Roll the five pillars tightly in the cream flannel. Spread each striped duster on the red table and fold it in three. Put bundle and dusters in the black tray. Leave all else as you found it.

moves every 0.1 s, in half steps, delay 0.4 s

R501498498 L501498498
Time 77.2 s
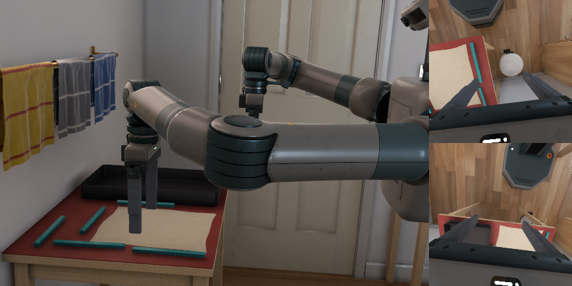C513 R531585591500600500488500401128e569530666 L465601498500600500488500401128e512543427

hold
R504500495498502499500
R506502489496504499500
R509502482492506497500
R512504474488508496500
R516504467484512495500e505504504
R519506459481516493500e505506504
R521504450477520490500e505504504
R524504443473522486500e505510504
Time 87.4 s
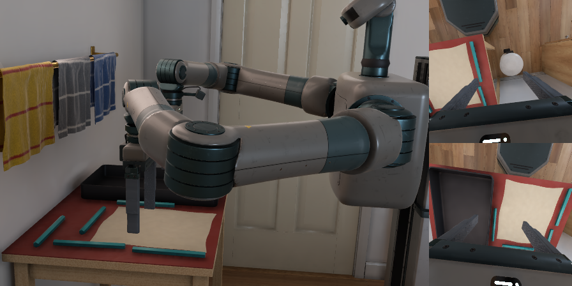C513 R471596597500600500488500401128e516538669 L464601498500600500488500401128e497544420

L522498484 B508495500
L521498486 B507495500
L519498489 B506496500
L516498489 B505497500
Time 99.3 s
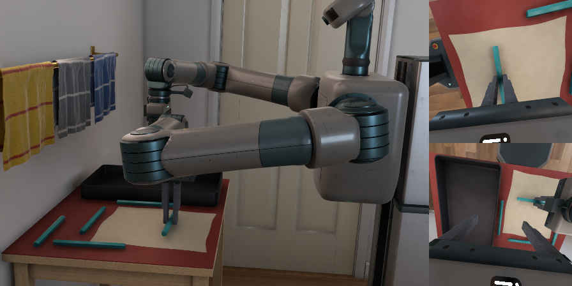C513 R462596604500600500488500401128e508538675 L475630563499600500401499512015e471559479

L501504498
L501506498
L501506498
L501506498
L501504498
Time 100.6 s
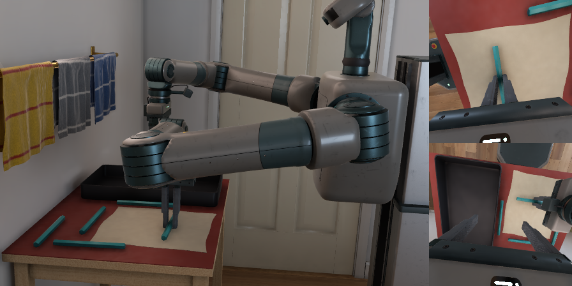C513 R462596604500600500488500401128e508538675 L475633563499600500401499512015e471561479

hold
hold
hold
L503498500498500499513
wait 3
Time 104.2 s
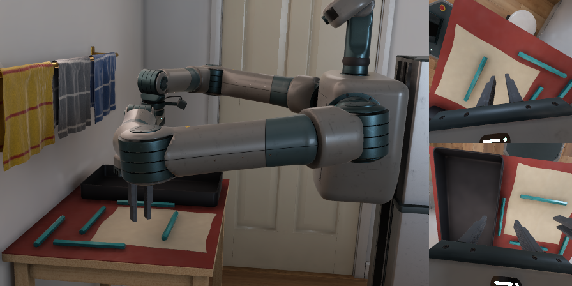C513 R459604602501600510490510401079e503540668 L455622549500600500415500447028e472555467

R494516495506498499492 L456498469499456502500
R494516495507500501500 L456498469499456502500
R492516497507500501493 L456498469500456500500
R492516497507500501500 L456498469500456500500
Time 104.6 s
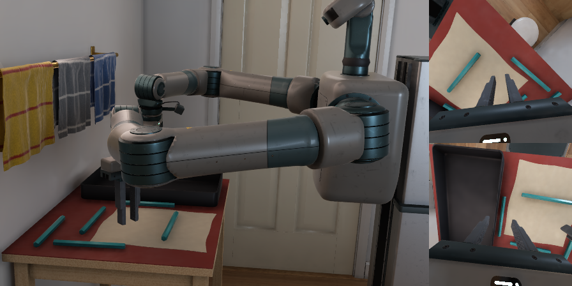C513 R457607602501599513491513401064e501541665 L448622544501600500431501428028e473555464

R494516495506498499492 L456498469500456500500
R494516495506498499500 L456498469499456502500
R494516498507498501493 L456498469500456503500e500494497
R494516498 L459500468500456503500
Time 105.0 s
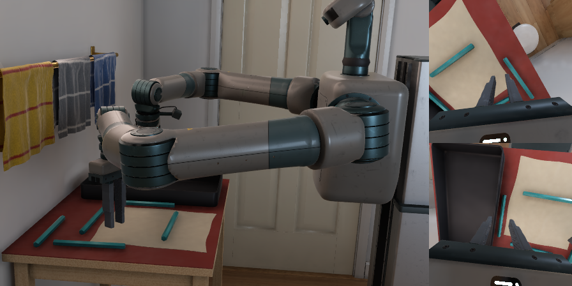C513 R455610601502598518491518402049e499543662 L439622538501600500454500411028e474556461

R492516497507500501492 L462506471502458501500
R494516495506500499500 L470526477500468500500
R494516495506498499497 L479546484500478500500
R494514498506498499500 L489554491
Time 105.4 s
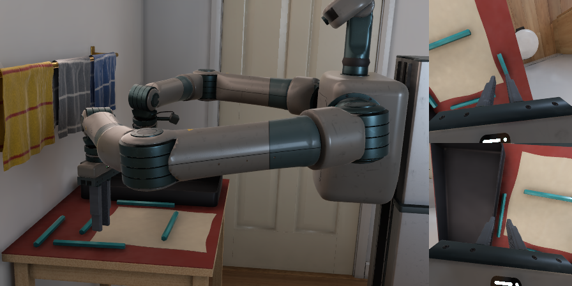C513 R454613601502598521492521403034e498544660 L432622534500600500475500403028e474555460

R496510499 L495548496
L500532497
R500500500502500501500
R503498500
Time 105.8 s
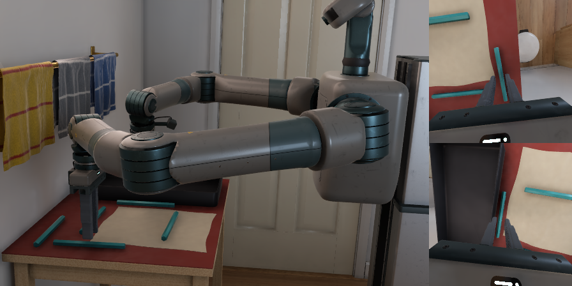C513 R453616600502597524493525403023e496545656 L427628530501600500493500400028e474558460

R503498500
hold
hold
R502500501
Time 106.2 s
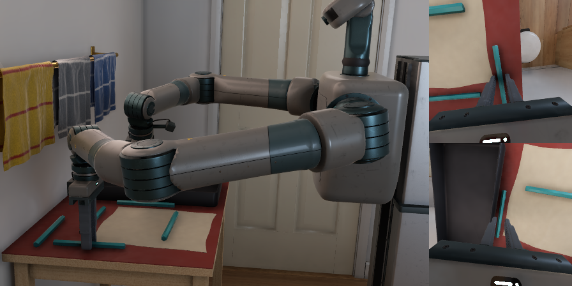C513 R452617600502597526493526404023e495545655 L427633530500600500494500400028e475561460

R503506502
R503510502
R502512504
R502512504
R502512504
R502512504
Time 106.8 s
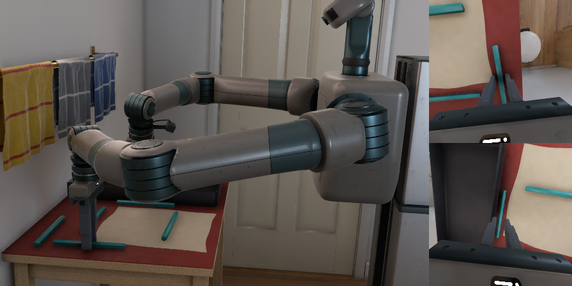C513 R452618600502597526493526404023e495546655 L427633530500600500494500400028e475561460

R502512504
R502512504
R502512504
R503512502
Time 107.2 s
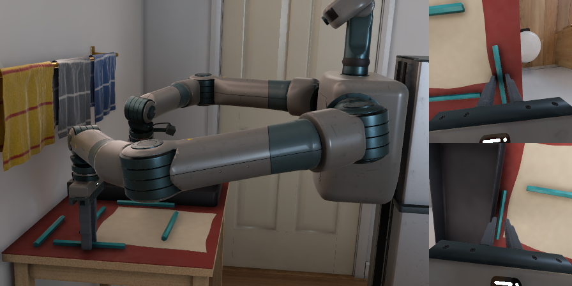C513 R452620601502597526493526404023e495547656 L427633530500600500494500400028e475561460

R503510502
R503512502
R502512504e500500500
R502512504e498504496
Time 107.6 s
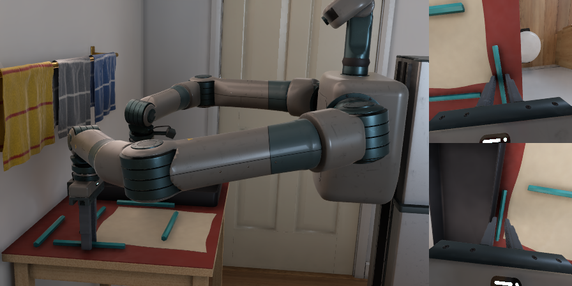C513 R452622601502597526493526404023e496548656 L427633530500600500494500400028e475561460

R502512504
R502512504
R502512504
R502512504
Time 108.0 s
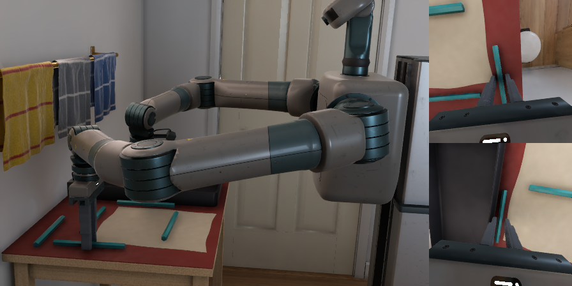C513 R452625602502597526493526404023e496549656 L427633530500600500494500400028e475561460

R502512504
R503512502
R503512502
R503510502
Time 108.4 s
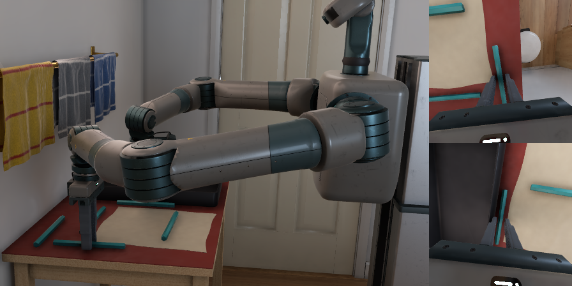C513 R452627603502597526493526404023e496550657 L427633530500600500494500400028e475560460

R502512504
R502512504
R502512504
R502510504
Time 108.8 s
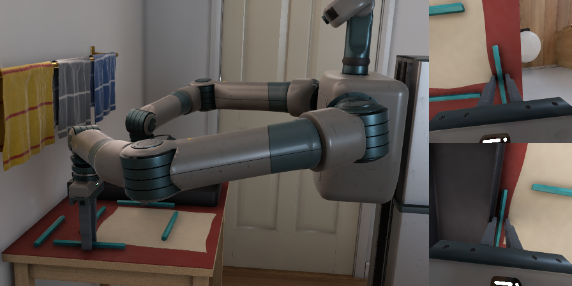C513 R452630603502597526493526404023e496552657 L427633530500600500494500400028e475560460

hold
R503498500
hold
hold
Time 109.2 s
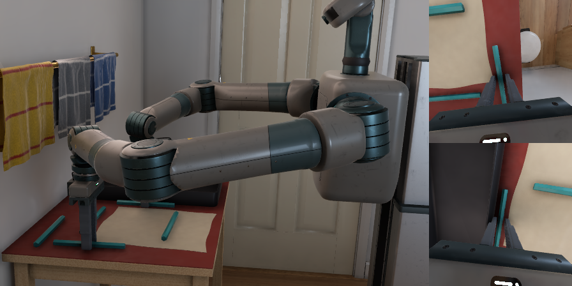C513 R452631604502597526493526404023e496553657 L427633530500600500494500400028e475560460

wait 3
R500500500494500501500
R500500497489500501497
R500502497483500502500
R500502497482500501500
R500502497482500501500
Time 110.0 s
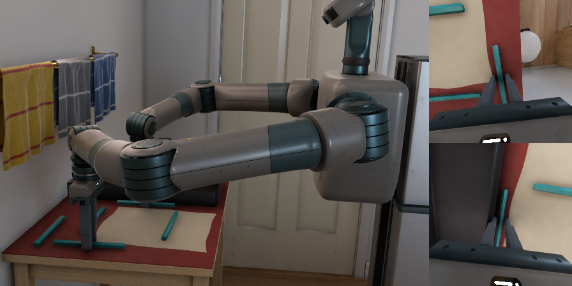C513 R453632604502597526493526404023e497553658 L427633530500600500494500400028e475561460

R501502496483500502500
hold
R504500498494500501500
R503498500
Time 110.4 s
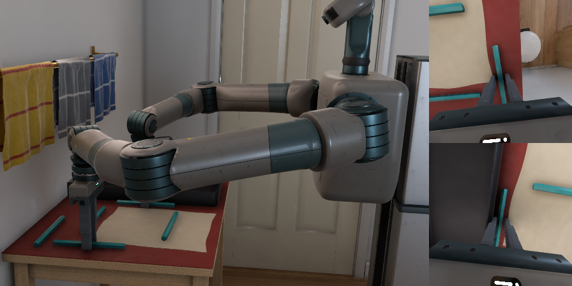C513 R452632603501599517493517402020e499555662 L427633530500600500494500400028e475560460

hold
hold
R500498500500500500495 L503498500500500500495
hold
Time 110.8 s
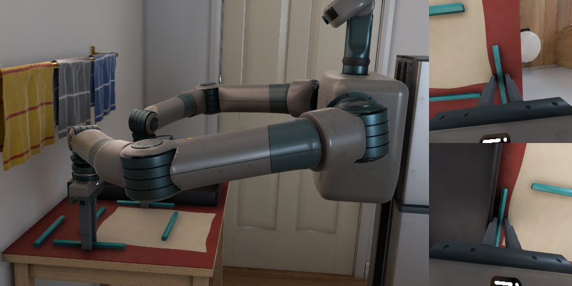C513 R452632603500599511493511401020e501556664 L427633530500600500494500400028e475560460

hold
R503498500500500500495 L503498500500500500495
hold
R503498500500500500495 L501498498500500500495
hold
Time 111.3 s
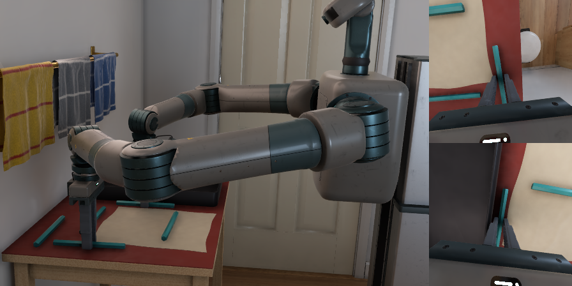C513 R452632603501599511493511401015e501556664 L427633530500600500494500400023e475561460

L500498500500500500495
hold
L502498501500500500495
L503498500
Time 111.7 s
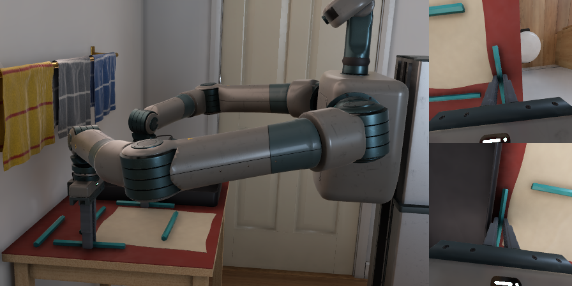C513 R452632603501599511493511401015e501556664 L427633530500600500494500400015e475561460

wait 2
R501484496 L506480499
R501468488 L508460499
R502456481498494499500 L517448498499508502500
R507456475495488496500 L525450494496516505500
R510466470492478494500 L533464493495526506500
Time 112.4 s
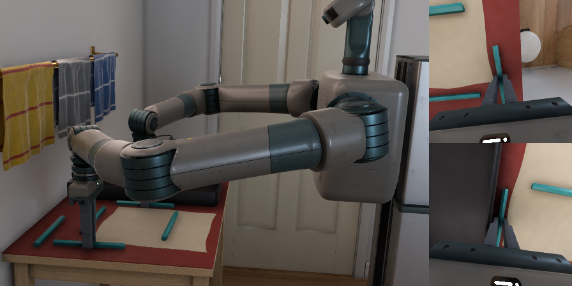C513 R452632603501599511493511401015e501556664 L427633530501600500494500400015e475561460

R516478467491470493500 L537478491494532508500
R517488465489466491500 L541490489491536508500
R518494463487462490500 L541496489491538508500
R518498463487462490500 L543496490491540508500
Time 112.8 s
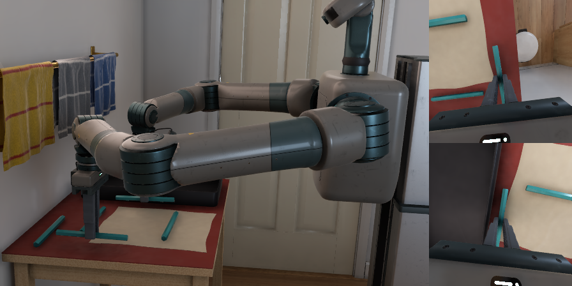C513 R452626600502600509497509400015e500553663 L429625529499600499488499401015e475557458

R519498466487462490500 L543496490493540509500
R519498466487462490500e491504485 L543496490493540509500e507492481
R519496466487462490500 L545496491493538509500e506492482
R519498466487462490500 L543498490491538508500e506492482
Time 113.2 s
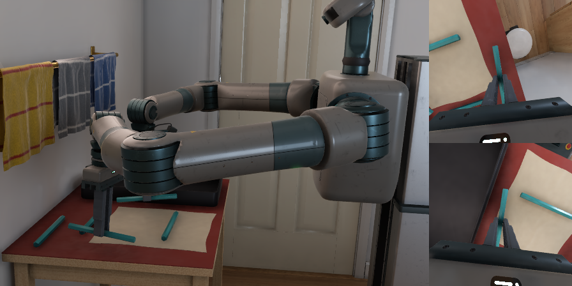C513 R455624594505600504517503401015e499553662 L436624528493600495468493405015e476555454

R520498465487462490500 L543498490491538508500e506492482
R521498466487460490500 L543498490491540508500
R521496466487460490500 L543496493491540508500
R520496467489462489500 L542496492493540509500
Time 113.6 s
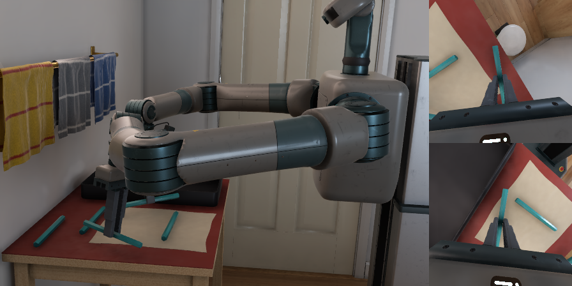C513 R458624588512599498540493409015e498554660 L443623526485599493446486417015e478554449

R520496467489462489500 L542496492493538509500
R520498467487462490500 L543496493493538509500
R520496467487462490500 L543496493491538508500
R520496467487462490500 L543496493491538508500
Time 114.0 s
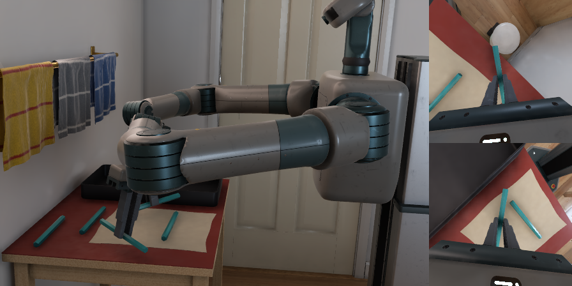C513 R461624582518598494559484421015e496556656 L450623525478597493430479432015e479552446

R520498467487462490500 L543498493491540508500
R520498467487462490500 L543498493491540508500
R520498467487460490500 L543496493491540508500
R519496469487460490500 L543496493493538509500
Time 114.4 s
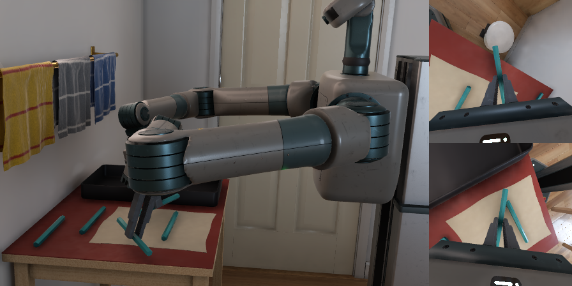C513 R464624577525596492572476435015e495558653 L456623523472596494419473448015e480552443

R520496470487462490500 L543496493493538509500
R520496470487462490500 L544496496494538508500e508492486
R520498470487462490500 L544496496491540508500e506488489
R519502472489464491500 L544496496491540508500
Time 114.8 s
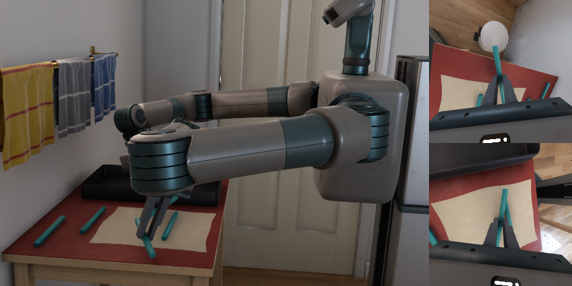C513 R466624572532594492583467455015e493560648 L463623522466594496411466469015e481551441

R517510475491468493500 L542496495491538508500
R513518483494478495500 L536498495494532508500
R507524491 L528498496495524506500
R504520498498494499500 L518498499498514503500
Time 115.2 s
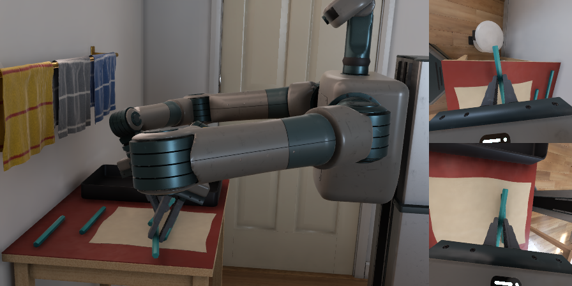C513 R470624566540591493589459479015e491563641 L470622521460592501409460494015e483550438

hold
hold
hold
hold
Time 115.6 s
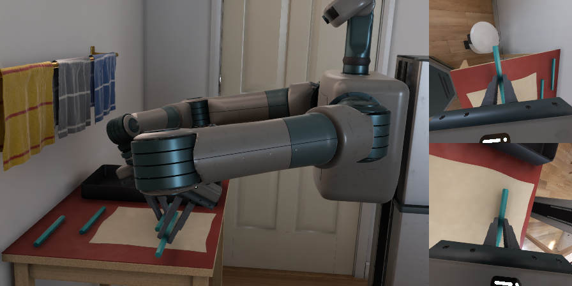C513 R471627564543590495589457489015e490565638 L475622520457590505410457508015e483550436

R502502501
R502504501
R502506501
R502508501
R502508501
R503508500
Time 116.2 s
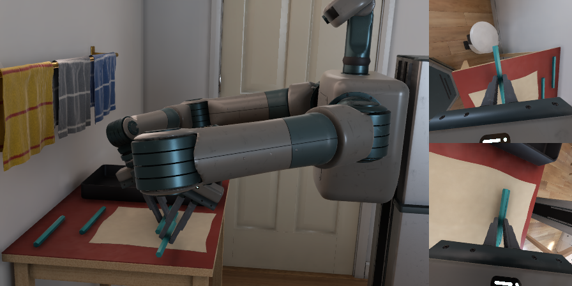C513 R471628564543590495589456490015e490566637 L476622520457590505410457510015e484550436

hold
hold
R502500501
hold
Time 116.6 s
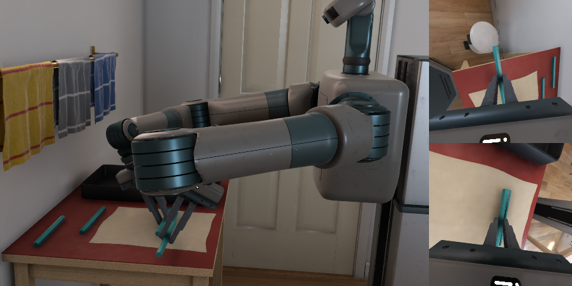C513 R471629564543590495589456490015e490567637 L475622520457590505410457510015e484550436

hold
hold
hold
R502498504
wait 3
